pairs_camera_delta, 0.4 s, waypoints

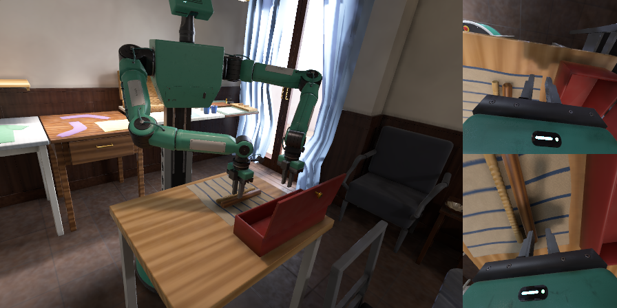R 25 162 1016, -10 92 38, 62 36 -70, 24. L 250 131 1114, -9 92 38, 62 35 -70, 24. Base. Camera 605, 9 -92 -38

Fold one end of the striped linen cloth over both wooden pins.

R: position x=-11 y=+52 z=-72 rotation rx=-0.1 ry=+0.1 rz=-0.2 | L: position x=-53 y=+47 z=-17 rotation rx=+0.0 ry=-0.2 rz=-0.1 | base forward=+0 left=+0 turn_left=+0.0
